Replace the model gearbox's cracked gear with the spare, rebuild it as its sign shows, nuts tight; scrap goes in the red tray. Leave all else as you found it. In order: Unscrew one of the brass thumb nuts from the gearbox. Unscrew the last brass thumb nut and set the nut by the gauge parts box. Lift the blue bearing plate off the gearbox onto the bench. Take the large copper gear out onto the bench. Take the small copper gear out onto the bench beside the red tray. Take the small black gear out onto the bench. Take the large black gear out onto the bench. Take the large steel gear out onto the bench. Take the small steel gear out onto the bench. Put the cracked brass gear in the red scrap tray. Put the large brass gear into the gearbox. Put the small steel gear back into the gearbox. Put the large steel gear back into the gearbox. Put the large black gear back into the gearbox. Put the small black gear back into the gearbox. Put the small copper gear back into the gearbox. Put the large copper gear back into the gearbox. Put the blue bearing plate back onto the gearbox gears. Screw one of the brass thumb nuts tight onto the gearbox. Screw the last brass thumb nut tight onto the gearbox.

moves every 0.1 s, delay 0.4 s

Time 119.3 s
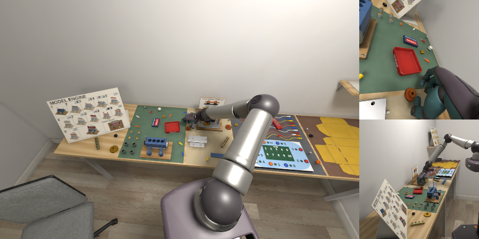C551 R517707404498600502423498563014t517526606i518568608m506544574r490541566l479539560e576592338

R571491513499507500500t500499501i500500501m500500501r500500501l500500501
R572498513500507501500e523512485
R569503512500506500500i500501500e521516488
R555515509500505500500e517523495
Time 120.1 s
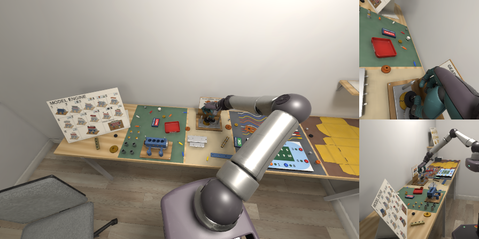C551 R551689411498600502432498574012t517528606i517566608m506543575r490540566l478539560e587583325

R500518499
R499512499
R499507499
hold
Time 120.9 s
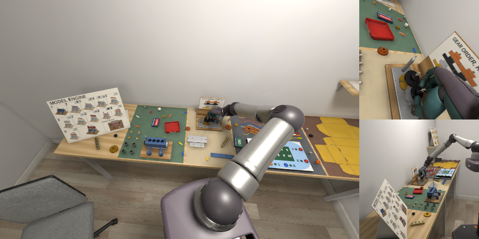C551 R561704413498600502435498576012t517528606i517566608m506543575r490540566l478539560e591596326

Rt500501499i500497499m500500498r500500499l501500499
Rt500504497i501495497m500500497r500500497l501500497
Rt500507497i501493497m500500497
Ri501494497m500500497r500500497l501500497
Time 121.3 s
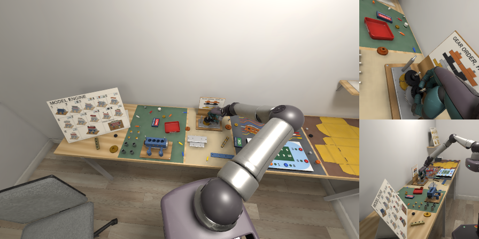C551 R561704413498600502435498576007t517531607i518562608m506543575r490540566l478539560e591596327

Rt501507497i502492497m500500497r500500497l501500497
R499498499m500500497r500500497
R499495499i501492497m500500497r500500497l500500498
R499488498m500500497r500500497l500500498
R499478499
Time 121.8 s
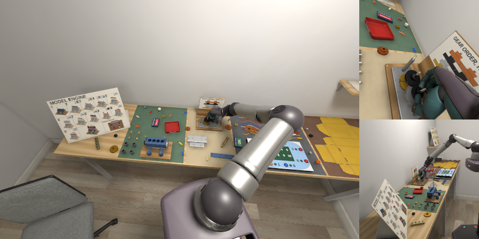C551 R561704413498600502435498576006t517531606i518562607m506543571r490540563l479539557e591596327

R497468498t500507497m500500497r500501498l500501498
R494461498
R481465498
R460476497m500501498r499501499l500501499
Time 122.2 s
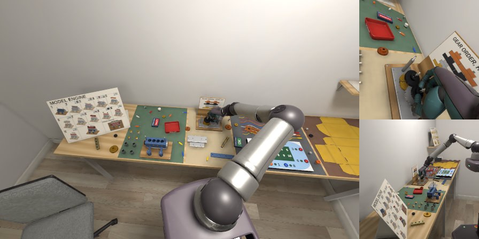C551 R561703413498600502435498576006t518531606i518561608m507544567r490540560l479539554e591595326

R442487500
R432495503
R429497509r500501499l500501499
R428499514
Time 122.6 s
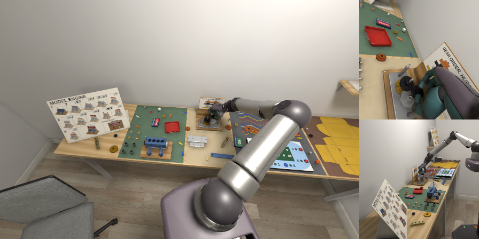C551 R559693413498600502435497576006t517532606i518561608m507544564r490541558l479540552e589587324

R429499520
R431499526
R434502530
R437509534
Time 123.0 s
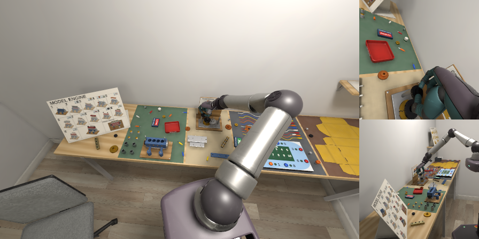C551 R540690414498600501435498576007t517532606i518561608m507545563r490542557l478541551e580581330

R444521533
R455538530
R468550522
R481557514
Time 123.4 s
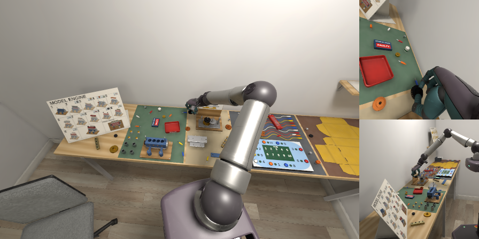C551 R518690422498600501435498576007t517532606i518561608m507545563r490542556l478542551e564581340

R491554507
R497545502
R499533500
R500521499
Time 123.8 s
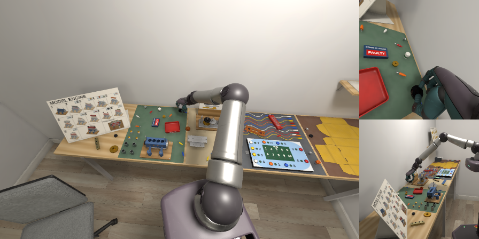C551 R502700432498600501435498576007t517532606i518561608m507545563r490542556l478542551e550592350

Rt500503498i501496498
Rt499500500i500499500
R501499499t500498500i500502500
Rt500495500i499504500
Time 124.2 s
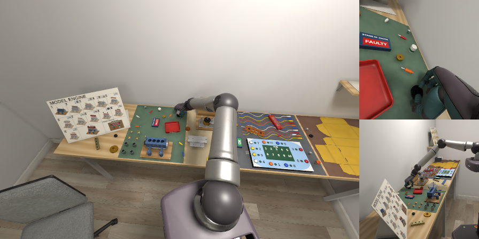C551 R499716434498600501435498576007t517532606i518561608m507545563r490542556l478542551e547606353

Rt500494501i499506499m500499503r500499502l500499501
R500499499t500497500m500499506r500497503l501498505
Ri500502500m500500507r500499506l500499504
Rm500500506r500500504l501498504
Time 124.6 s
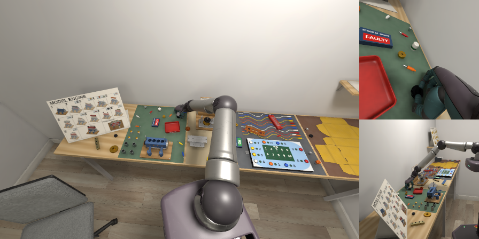C551 R499718434498600502435498576008t517531607i518562608m507545563r490542556l478542551e548609353

R500497499m500500505r500499503l501499504
R500488499m500500504r500500502l501499504
R501475498r500500502
R503458496r500500502
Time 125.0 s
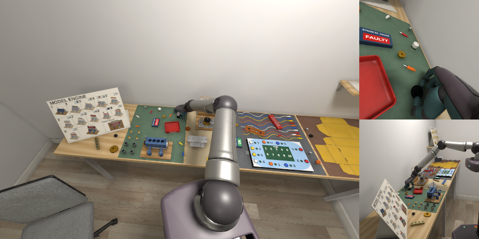C551 R499718434498600502435498576015t517526607i517568607m507544568r490540560l478540554e548609353

R507445493r500500502
R515439485
R524441477
R537452469
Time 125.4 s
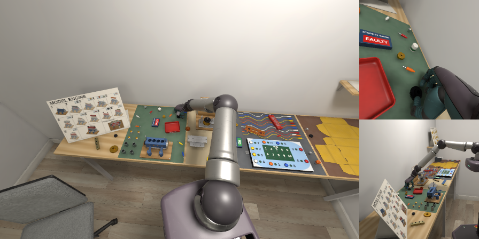C551 R499715434498600502435497576015t517526606i517568608m507544574r490540564l479539559e548606353

R547465463
R556480462
R561490464
R566496470
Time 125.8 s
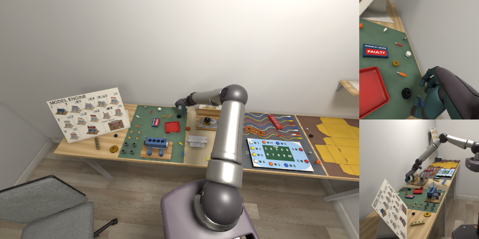C551 R503698430498600502435497576015t517526606i517568608m507544574r490540565l479539559e552590348

R568498477
R570500485
R569503492
R554516497
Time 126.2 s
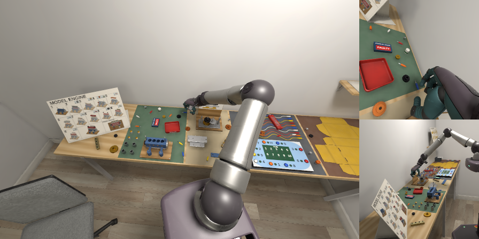C551 R520689419498600502435497576015t517526606i517568608m507544574r490540565l479539559e567579338

R536528500
R518535500
R507533500
R502526499
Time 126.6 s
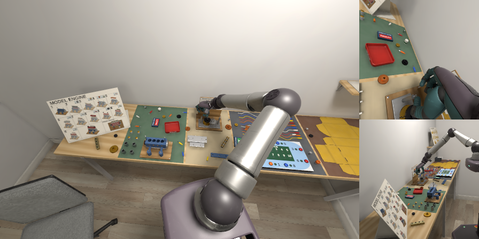C551 R541689414498600502435497576015t517526606i517568608m507544574r490540565l479539559e582581329

R500519499
R500512499
R500507499t500505500i500495500
R500503499
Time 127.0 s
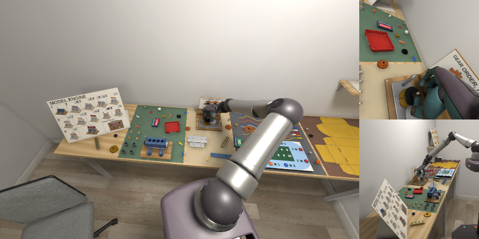C551 R551699414498600501435498576015t517526606i517568608m507544574r490540565l479539559e587591328

Ri501495500
Ri501495500
Rt500497500i500495500
Rt500499499i500498499
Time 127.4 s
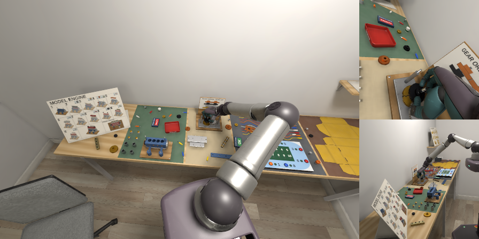C551 R551704414498600502435498576013t517527607i517567608m507544574r490540565l479539559e588595329

R499501498t501504498i501497498m500500498r500501498l500501498
Rt501509496i501494496m500500497r500500497l501500497
Rt501508497m500500497r500500497l501500497
Rt501508497i502491496m500500497r500500497l501500497
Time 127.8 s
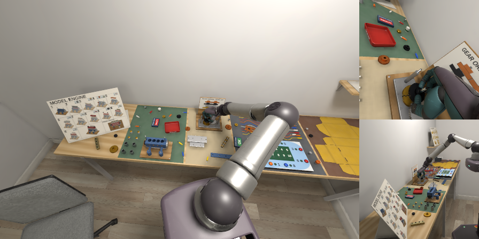C551 R551704414498600502435497576009t517529606i518561608m507544574r490540565l479539559e588595330

Ri502490496m500500497r500500497
R499498499m500500497r500500497l500500498
R498495499m500500497r500501497l500500498
R499489498
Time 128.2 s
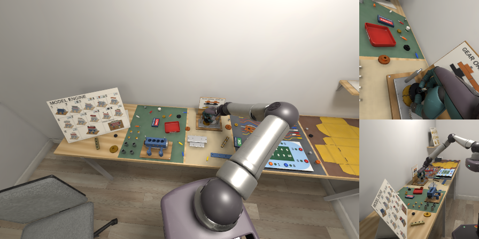C551 R551704414498600502435498576007t517531606i518561607m507544571r490540562l479539556e588595330

R499479498m500500497r500501498l500501498
R498470499
R497463499
R487465502m500501498r499501499l500501499
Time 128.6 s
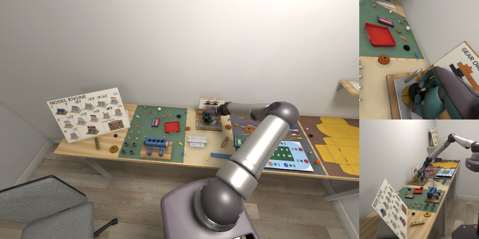C551 R551704414498600502435498576006t518531606i518561608m507544567r490540559l479539553e588595329

R469474505
R451485508
R439493510r500502499l500501499
R437502512
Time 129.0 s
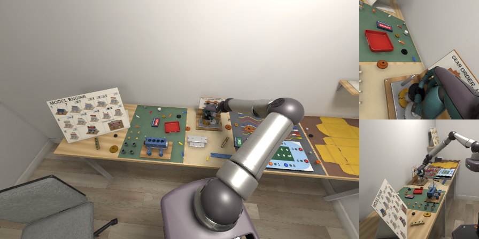C551 R551695414498600502435498576006t518531606i518561608m507544564r490541557l479540552e587589328

R438513511
R446528509
R457542506
R471551504
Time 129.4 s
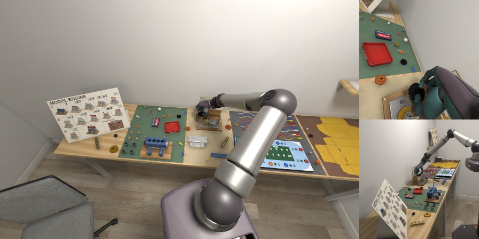C551 R536690417498600502435498576007t518531606i518561608m507545563r490543556l478542551e579583331

R483554501
R492549500
R497540499
R499529499
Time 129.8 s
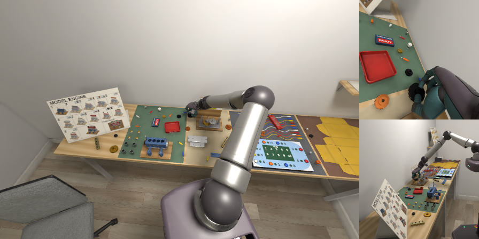C551 R519699420498600501435498576007t518531606i518561608m507545563r490543556l478542550e568586341

R500518499
R500509499t500504498i501495497
Rt499500500i500499500
R500499499t500498500i500502500
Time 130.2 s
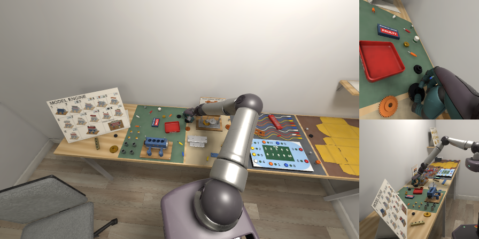C551 R516715420498600501435498576007t518531606i518561608m507545563r490543556l478542550e566600346

Rt500495500i500504500
R500499499t500494501i499506499m500499503r500499502l500499501
Rt500497500m500499506r500498505l501498505
Rm500500506r500499504l500499504
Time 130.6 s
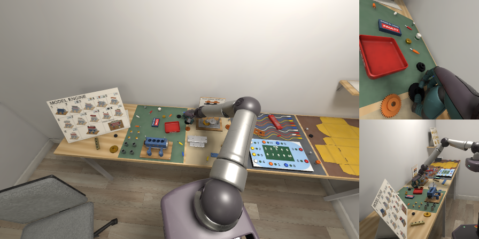C551 R516718421498600502435498576007t518531607i518562608m507545563r490543556l478542550e567604346

Rm500500506r500498506l501498504
R500498499m500500505l501499504
R500489499i500499500r500499504l501499504
R500478499m500500502
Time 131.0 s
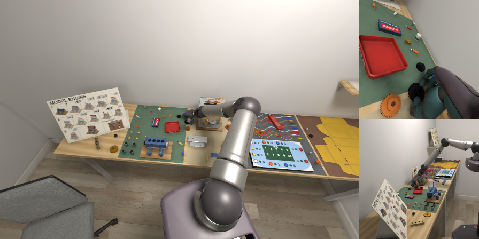C551 R516718421498600502435498576015t518526607i518568607m507544567r490542559l478540554e567604346

R502463498r500500502
R506452498l500500501
R515445496e503454485
R525445495e509456480
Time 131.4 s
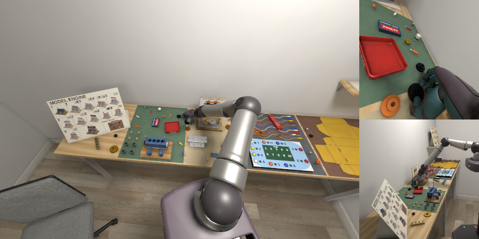C551 R516717421498600502435498576015t518526607i517568607m507544573r490540565l479539558e567603346

R539455492
R551468490
R560482488
R564491488
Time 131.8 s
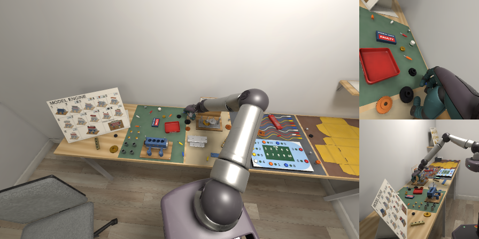C551 R519702420498600502435497576015t518526606i517567607m507544574r490540566l479539559e567592343

R565496488
R564499488
R557505489
R548512490
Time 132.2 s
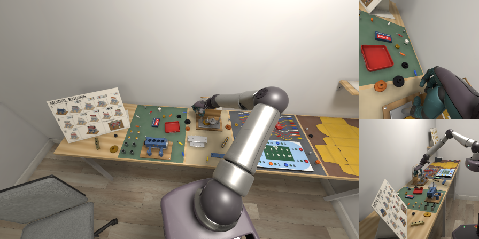C551 R535692417498600502435497576015t518526606i517567607m507544574r490540566l479539560e575583335

R531523493
R516530496
R505533497
R501530498
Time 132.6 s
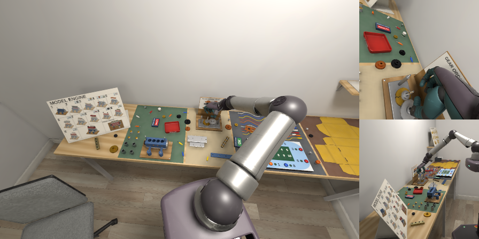C551 R555693414498600502435497576015t518526606i517567607m507544574r490540566l479539560e586586327

R500523499
R499517499
R499511499
R499507499t500505500i501495500
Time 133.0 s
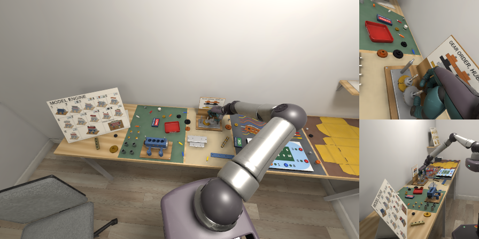C551 R561702413498600501435498576015t518526606i517567607m507544574r490540566l479539560e591593326

hold
Ri500495500
Rt500502500i500496500
Rt500497500i499500500
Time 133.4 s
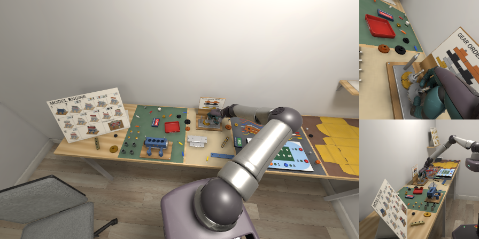C551 R561708413498600502435498576014t518526606i517567607m507544574r490540566l479539560e592599327

Rt500501499i501497499m500500499r500500499l500500499
Rt500506497i501493496m500500497r500500497l501500497
Rt501510496i502491495
Rm500500497r500500497l501501497
Rt501510496i502489495m500500497r500500497l501500497
